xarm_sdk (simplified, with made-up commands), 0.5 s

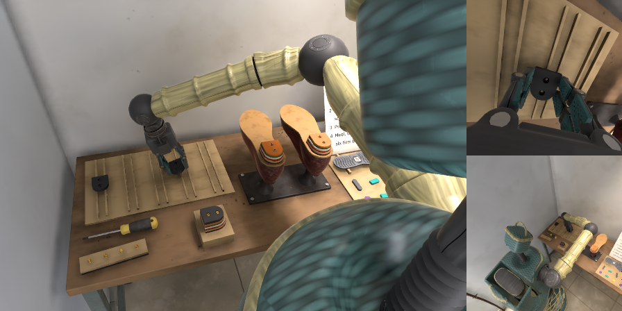R 794 24 56, -3 -28 -96, -12 -95 28, 47. Base. Camera 2 204 822, 66 -32 -67, -41 -91 3
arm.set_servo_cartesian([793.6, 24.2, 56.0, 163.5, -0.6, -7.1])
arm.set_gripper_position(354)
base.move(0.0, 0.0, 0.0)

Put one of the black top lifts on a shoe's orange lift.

arm.set_servo_cartesian([758.3, -25.5, 143.3, 166.1, -0.1, -7.3])
arm.set_gripper_position(328)
base.move(0.2, 0.1, 0.0)
